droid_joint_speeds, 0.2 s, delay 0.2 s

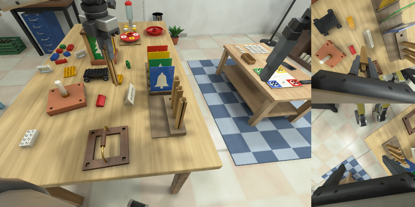R joints 126 46 -98 111 -60 98 -115, 365 -171 1111, 0 0 -100, 0 100 0, 110. L joints 107 50 -101 81 -80 93 15, 507 308 1010, 0 0 -100, -27 -96 0, 20. Torso joints 387. Base. Head 16 48. Camera 116 22 1258, 64 18 -74, 28 -96 0

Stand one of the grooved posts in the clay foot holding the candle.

[0.00, 0.00, 0.00, 0.01, 0.00, 0.00, 0.00, 0.00, 0.12, 0.19, -0.24, -0.52, 0.01, -0.02, -1.37, 0.91, 0.001, 0.000, 0.000, 0.00, 0.00, 0.00]
